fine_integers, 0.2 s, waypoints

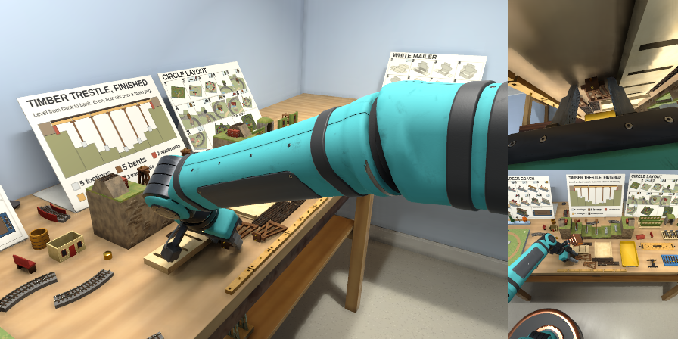R 531 254 18, 53 -32 -79, 52 85 0, 43. Base. Camera -134 241 445, 92 -6 -38, -7 -100 -1
53127,25367,1803,6760,23971,-2370,4335,0,0,0

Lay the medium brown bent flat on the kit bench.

53166,25397,2827,6760,23987,-2353,4335,15,-12,1
